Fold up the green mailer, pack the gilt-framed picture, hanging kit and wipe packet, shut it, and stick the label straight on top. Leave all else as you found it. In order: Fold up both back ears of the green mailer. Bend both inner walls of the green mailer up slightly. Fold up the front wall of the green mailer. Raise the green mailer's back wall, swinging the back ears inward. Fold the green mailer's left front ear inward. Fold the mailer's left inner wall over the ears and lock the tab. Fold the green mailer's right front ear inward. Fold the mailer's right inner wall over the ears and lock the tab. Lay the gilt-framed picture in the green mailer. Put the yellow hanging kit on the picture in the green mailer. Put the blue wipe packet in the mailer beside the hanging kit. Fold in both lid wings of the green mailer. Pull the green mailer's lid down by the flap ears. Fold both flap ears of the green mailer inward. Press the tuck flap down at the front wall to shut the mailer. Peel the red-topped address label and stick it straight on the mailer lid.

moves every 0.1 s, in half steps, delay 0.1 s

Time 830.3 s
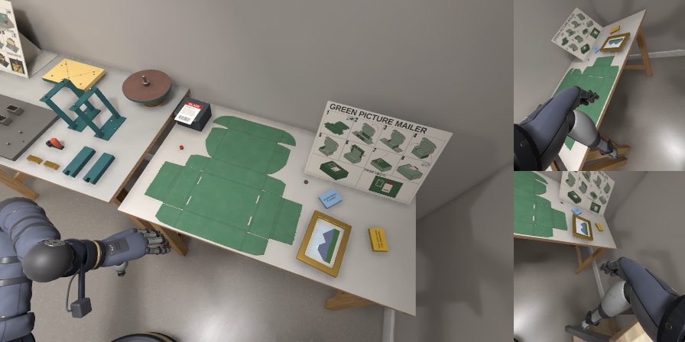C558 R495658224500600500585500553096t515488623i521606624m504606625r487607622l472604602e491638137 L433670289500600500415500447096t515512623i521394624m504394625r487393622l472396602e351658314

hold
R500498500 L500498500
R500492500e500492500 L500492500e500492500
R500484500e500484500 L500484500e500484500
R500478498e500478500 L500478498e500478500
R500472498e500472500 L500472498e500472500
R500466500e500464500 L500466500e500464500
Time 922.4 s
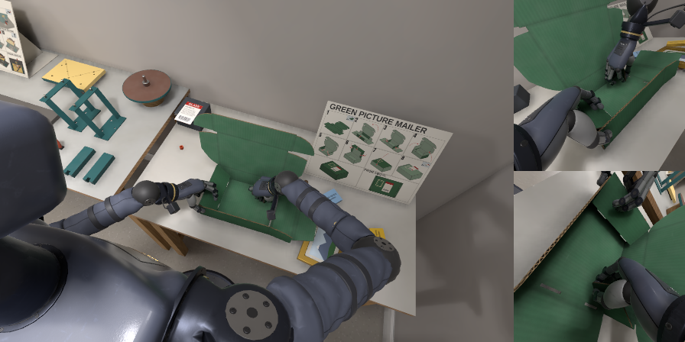C558 R518713353530595508412524540018t516541623i521559626m503591621r489591624l472604602e565629282 L465702344537592487438514423046t517484624i523427624m507419624r491460563l479461556e362668294

L509506509507484535500t499497500m499502500r499500497l500500498
L507506509506484533500t499498500i500497500m499500500
L507506509506484533500t499499500i500498500r500499499l500499499e557512505
L505508509506484533500t499499500i500498500m499499500r500499501l500500501e548506524
L503506510506480529500t499499499r500499502l500500502e539502533
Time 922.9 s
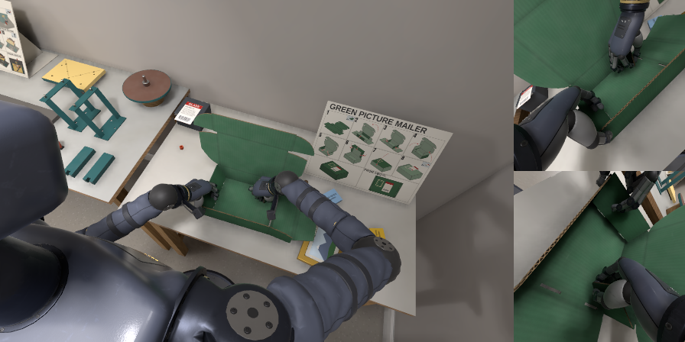C558 R518713353530595508412524540019t516541623i521559626m503591621r489591624l472604602e565629282 L466703345509599496448501415048t516486625i523425625m507422625r490460559l479460553e378672291

L501506510505480524500i500499500m500498500r500500503l500500503e530500532
L499506510502488514500t499499500r500500503e519500520
Li500499500l501501502e507500509
Lt500499500r500500502
hold
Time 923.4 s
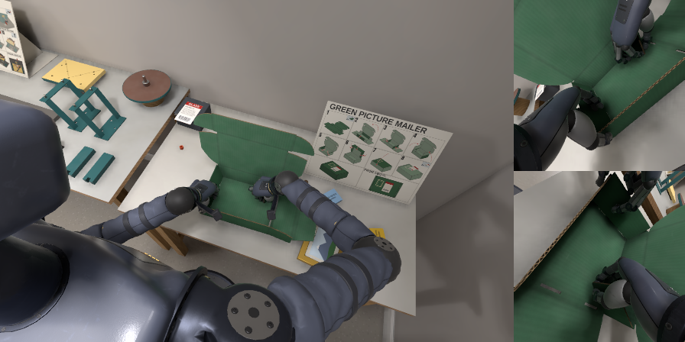C558 R518713353529595508411524540018t516541623i521559626m503591621r489591624l472604602e565629282 L465703345493600499459496409050t515487624i523423625m508421624r490459563l478460557e385672297

L499504508500502500500l500500501
L493504507500514498500t499501500i500498500m499497501r500500501
L489504506501526496500t499503500i500494500m499495501r500500502l500500501
L484504504501532494500t499505500i500492500m499493500l500500502
L484504502499534494500i500493500m499494500
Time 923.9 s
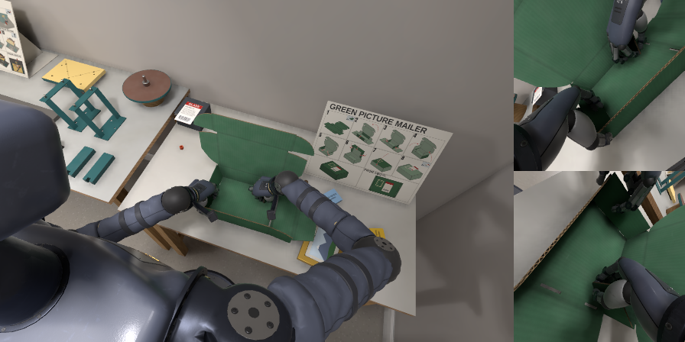C558 R518713353529595508411524540018t516541623i521559626m503591621r489591624l472604602e565629282 L464703345494600500450497413053t515488624i523420625m508419625r490459565l479461558e380672298

L487502506499534494500t500503500m498495500
L489502508499534496500i500499500
L489504510498534498500m498498501
L489504511498534500500
L490504513498534502500
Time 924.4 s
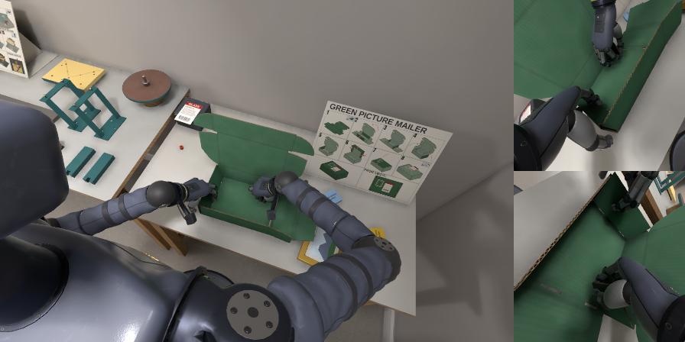C558 R518713353529595508411524540018t516541623i521559626m503591621r489591624l472604602e565629282 L461703345498600501426499432065t515493624i523414625m507412625r490459566l478461560e368667305

L491504511498534502500m499502500
L491504511498532500500
L491504511498530500500m499504500
L493504509498520500500
L497504506498508500500m499505500
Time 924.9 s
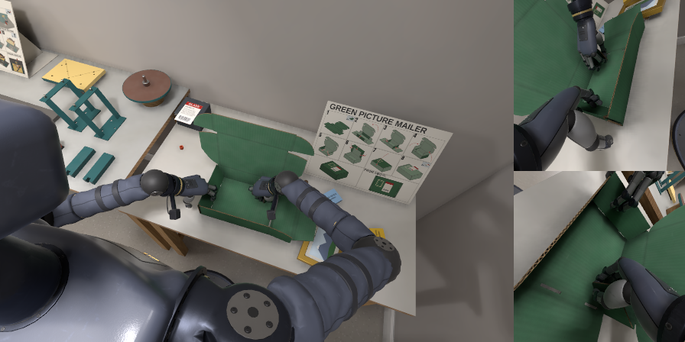C558 R518713353529595508411524540018t516541623i521559626m503591621r489591624l472604602e565629282 L458703347497600502410498457066t515493624i523414625m506410625r490459566l478461560e361662315

Lm499506500
hold
Rm503506502 L499504506498502500500t500495500i500505500m500502499
Rm506506502 L499506510498516502500t500494500m500500499
Rm508506502 L498506516498530502500i500505500
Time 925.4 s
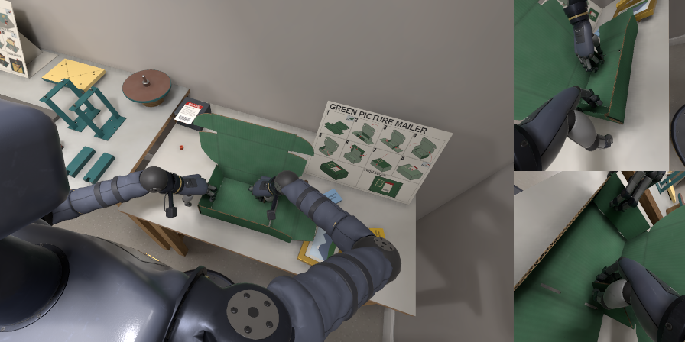C558 R518713353529595508412524540019t516542623i522559626m503591621r489591624l472604602e565629282 L458703347496600501406497465061t515489624i523418625m506410625r490459566l478461560e361660318

Rm509507502 L501506520498536502500t500495500i500505500
Rm509507502 L503506522498538502500t500496500i500505500
L505506522496538503500t500496500i500499500m500500501
L505506522496538503500t500497500i500499500
L505506520496538503500t500497500
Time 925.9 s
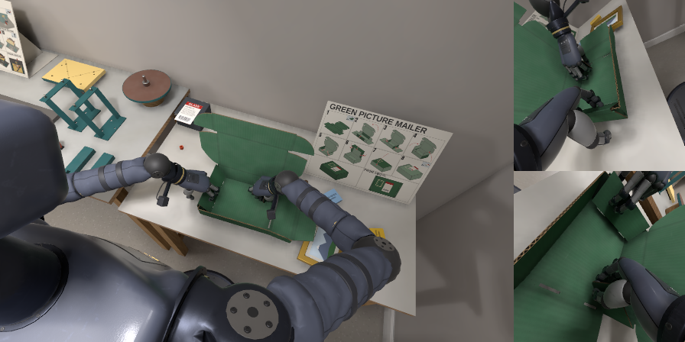C558 R518713354529595508412524540018t517542623i522560626m509591621r488594624l472604602e565629282 L459703351495600502400495498054t515483624i524419625m506410625r490460565l478461560e362654329

L504506518498538502500t500497500
L508506517498534502500t500497500i499501500
L508506515496528503500i499501500
L510506511498516502500t500498500
L509506507500506502500t500498500i500501500
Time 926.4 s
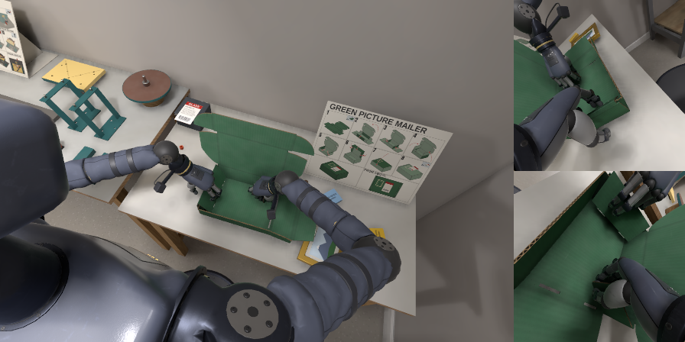C558 R518713354529595508412524540018t517542623i522560626m510591621r488594624l472604602e565629282 L460703354493600502403493524051t515480624i524418625m506410626r490459565l478461560e366651336

L509506507t500498500
L509504507500500502500t500496499i500504500m500504499l500500499
L511504507r500500499l500500498
L511506505498500502500t500496499i499505500m500504500r500500498
L507506505t500497500m500503500
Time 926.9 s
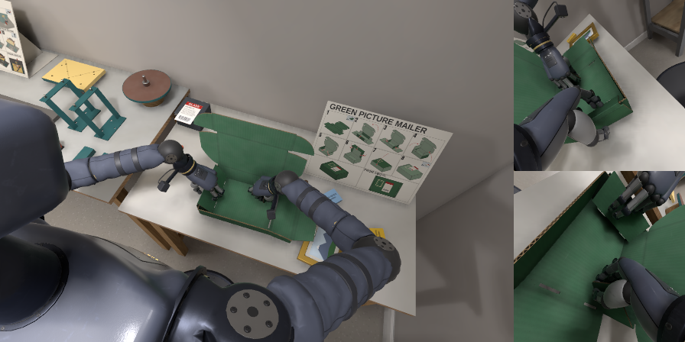C558 R518713354529595508412524540018t517542623i522560626m510591621r488594624l472604602e565629282 L462704354492600503404492525044t515476623i524420625m506413625r490459565l478461559e369651337

L505506505t500497500i500503500l501500499
L501506506499500494500t500497500i500503500m500502500
L499504504496500488500t500497500i500504500m500502500
L497502504494500485500m500502500
L497502506494500483500t500498500i500504500m500502500
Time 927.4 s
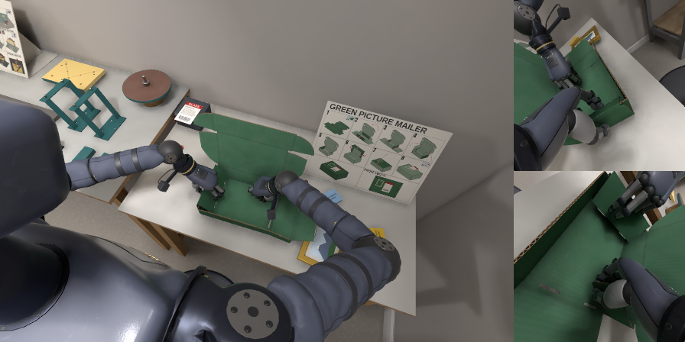C558 R518713353529595508412524540018t517542623i522560626m511591621r488594624l472604602e565629282 L463704354497600501403497526036t516471623i524423625m506417625r490459564l479461557e369652336

L495502507494500483500t500498500i500505500m500502500
L495500507496500482500m500502500
L497498506496500486500t500497499i499505499m500502500
L499498504497500490500i499505499m500502500
Lm500502500
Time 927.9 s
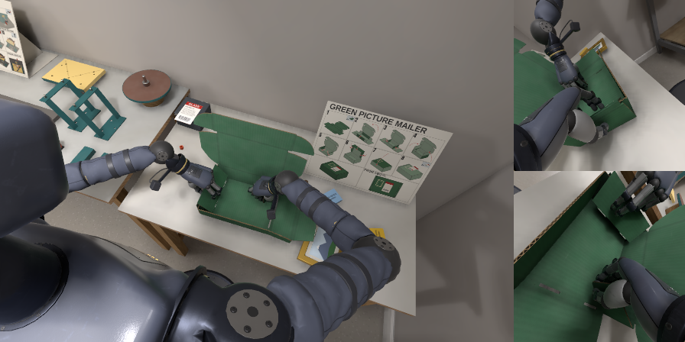C558 R518713353529595508412524540018t517542623i522560626m511591622r488594624l472604602e565629282 L462703355512599497404512526032t516469623i524426625m506420625r490459563l479461557e364652333

L501502504t500498500
Lt500497500
Lt500495499i500505499m500502499r500500499
Lt500494498i500506499m500503499l500500499
Lt500493498
Lt500492498i500506499m500502500
